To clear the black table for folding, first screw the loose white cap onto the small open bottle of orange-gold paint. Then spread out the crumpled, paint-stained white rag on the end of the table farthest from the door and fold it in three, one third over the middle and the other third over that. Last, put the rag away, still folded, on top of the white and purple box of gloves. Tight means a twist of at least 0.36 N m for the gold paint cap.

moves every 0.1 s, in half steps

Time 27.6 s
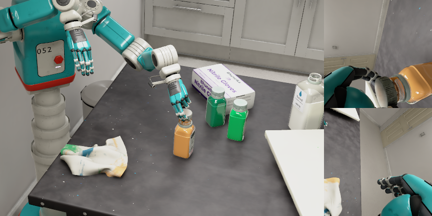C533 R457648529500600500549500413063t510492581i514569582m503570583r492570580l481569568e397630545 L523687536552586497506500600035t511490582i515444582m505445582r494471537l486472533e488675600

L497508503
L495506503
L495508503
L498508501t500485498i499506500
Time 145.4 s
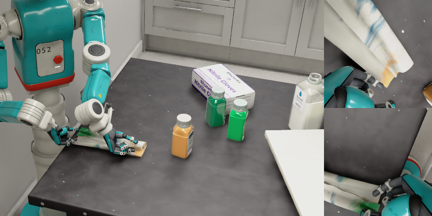C533 R446710539579525555477597489012t510516582i510546583m504529549r494526544l486526539e385697558 L488711528597526495526403498011t510484582i510454583m504471549r494474543l486474540e458669577

R497464495e501484480 L496464499
R500464500e499482479 L499462504
R499470502e498484483 L500468508
R499482504e501490490 L499480510
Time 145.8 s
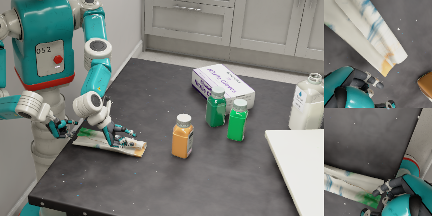C533 R446704538579525555477597489012t510516582i510546583m504529549r494526544l486526539e384694555 L487704527597526494525403498011t510484582i510454583m504471549r494474543l486474540e459665577

hold
hold
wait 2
R501498502
hold
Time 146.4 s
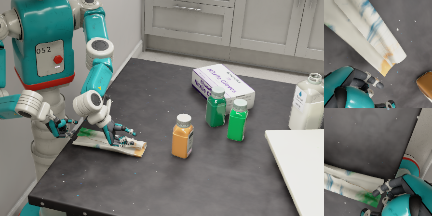C533 R446704538579525555477597489012t510516582i510546583m504529549r494526544l486526539e384694554 L487704527597526495525403498011t510484582i510454583m504471549r494474543l486474540e460665577

R503498505
hold
hold
hold
R502500509485498502500t500491500i499508500 L501500513485492509500t500508500i500492500
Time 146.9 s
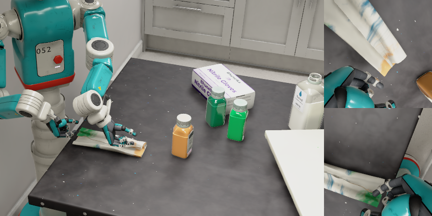C533 R446704538579525555477597489012t510516582i510546583m504529549r494526544l486526539e384694554 L487704527597526495525403498011t510484582i510454583m504471549r494474543l486474540e460665577

R504502516467496506500t500480500i499519500 L502502517471484515500t500518500i500482500
R506502518459496508500t500479500i500520500 L505502520466480520500
R506502518459496508500 L505502520465480522500
R506504518459496508500 L503504519463480521500
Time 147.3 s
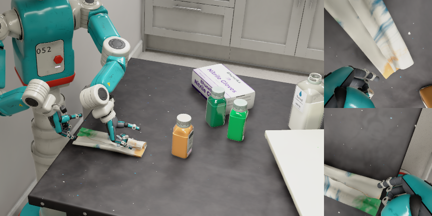C533 R447705541576543548473589464042t510496582i510567583m504529549r494526544l486526539e383694555 L488705530593538500537410523036t510500582i510437583m504471549r494474543l486474540e473666583

R506504518459496508500 L502504517463480521500
R506504518459496508500 L502504515463480521500
R506504518459496508500 L502504517465480522500
R506504518459496508500 L504504518465478522500
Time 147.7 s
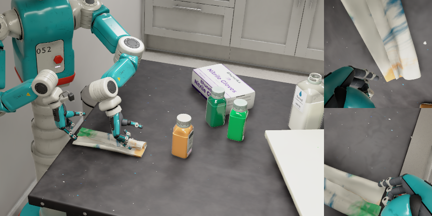C533 R448706544572560535469573438044t510494582i510568582m504529549r494526544l486526539e383695556 L489707533585552501544426551038t510502582i510436583m504471549r494474543l486474540e482669590

R506504518459496508500 L504504516464478520500
R506504518459496508500 L502504515464480520500
R506504518459496508500 L502504517463480521500
R506506518459496508500 L502504517463480521500e523512539
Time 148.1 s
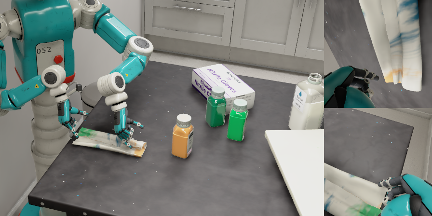C533 R450708547567572517468549419044t510494582i510568582m504529549r494526544l486526539e384695556 L489708536576565498544450574038t510502582i510436583m504471549r494474543l486474540e488673599

R506506518459496508500 L504504518465480522500
R506506518459496508500 L502504517466480520500
R506506518459496508500 L502506517466480520500
R504506518461496508500e518498501 L502506515466480520500
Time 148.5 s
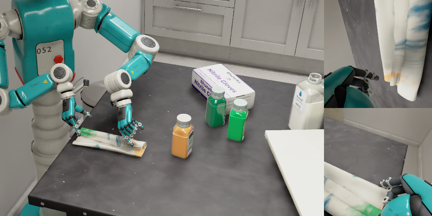C533 R451709550562578496468520407044t510494582i510568582m504529549r494526544l486526539e387696558 L490709539566575491538477590038t510502582i510436583m504471549r494474543l486474540e492676608

R504506518465498507500e516496500 L503506513468482519500
R502516509478498505500 L500516508479488511500
R498528501 L497528503
R495530497 L496528499
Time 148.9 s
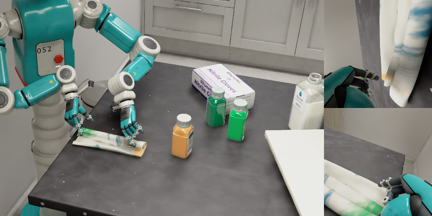C533 R452713552559579483469503405044t510494582i510568582m504529549r494526544l486526539e389696558 L490713540560579485531495595038t510502582i510436583m504471549r494474543l486474540e492679613

R495524497 L495524497
R496518493 L496518493
R494512490t500502500i500498500 L494512490t500499500i500502500
R494506490t500508502i500493502 L494506492t500492501i500508501l500500499
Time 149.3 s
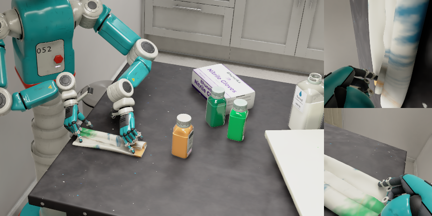C533 R451717550559579484469503405043t510494582i510567583m504529549r494526544l486526539e387697559 L490717539560579485531495595038t510502582i510437583m504471549r494474543l486474540e490681611

R495502495t500504500i500497500 L495500495t500496500i500504500l500499500
R497500495t500508501i500493501 L495498495t500488500i500512500l500500499
R497498495t501521500i501480500m500500498r500500498l501500499 Lt501475496i502525496m500500498r500500498l500500499
R497498497t502535495i502466494l501500498 L497498497t503462487i504537486
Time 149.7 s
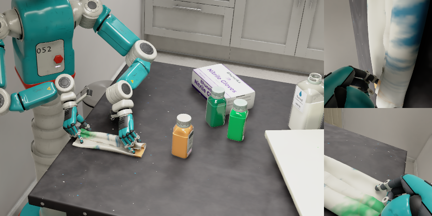C533 R451718549559579484469503405027t510505583i511555585m504529549r494526543l486526539e386697558 L489718537560578485531495595018t510489582i510451583m504471549r494474543l486474539e489682610

R497498497t503538490i503465488m500500498 L497498497i504528487l501500499
R497500497t504535480i506468477m500500498r500500498 L497500497t501489495i501508495
R495500495t503528483i505476482m500500498l500500499 L497500497t499503501i499495502m500500501r500500501l500500501
Rt501517491i503484490m500500499r500500499 L497500497t499516503i498483504
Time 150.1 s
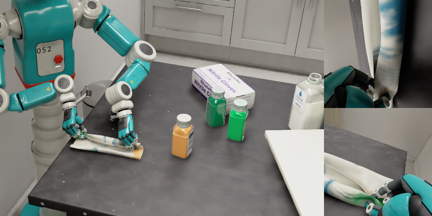C533 R450718548559579484469503405000t511526581i511536582m504529546r494526541l486526537e385696558 L489718536560578485531495595000t511475579i511464579m504471547r494474542l486474538e489682609

R497502497t499496500i499503500m500500501r500500501l500500501 L497500497t499518503i498481504
Rt499480501i499518501r500500502 L496502499i499485502m500500501r500500501
R498502499t499477501i499522501 Lt500507500i500495500
R498502501t500480501m500500501r500500502l500500501 L498500501t500502500
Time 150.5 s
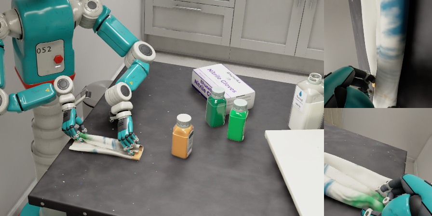C533 R450718547559579484469504405017t510513582i510550583m504529547r494526542l486526538e385696558 L489718536560578485531495595023t510492582i510446583m504471548r494474543l486474539e488682609

R498500501t500491500m500500502l500500501
R498494501t500498500l500500501 L498494501
R498488501l500500501 L498488501
R498480501t500501500i500500499 L499480502
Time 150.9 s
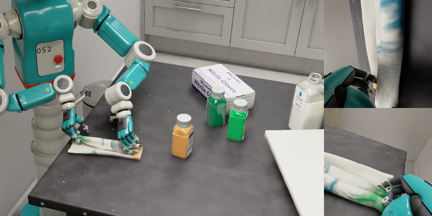C533 R450718547559579484469503405030t510504582i510559583m504529549r494526543l486526539e385696558 L489718536560579485531495595023t510492582i510447583m504471549r494474543l486474539e488682609

R498474501i500499500 L499472502
R499468502i500498500 L498468501
R499468502e510490486 L498468501
R498480501 L498478501
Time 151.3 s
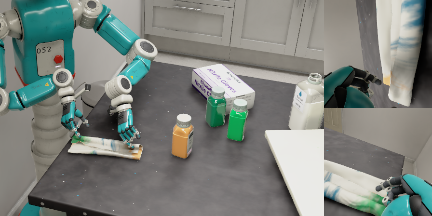C533 R450712547559579484469504405028t510505582i510557583m504529549r494526543l486526539e386695556 L489712536560578485531495595023t510492582i510447583m504471549r494474543l486474539e490680608

R498492499
hold
hold
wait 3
R496500501
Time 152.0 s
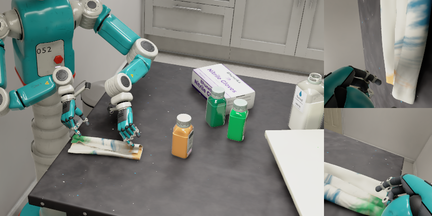C533 R450711547559579484469503405028t510505582i510557583m504529549r494526543l486526539e386695555 L489711536560578485531495595023t510492582i510447583m504471549r494474543l486474539e490679608

hold
hold
hold
R496500499498496499500t500505500i500494500 L498498501499496504500t500495500i500504500
R495500497496488499500 L496500501498490508500t501482497i501517497m500500499r500499499l500500499
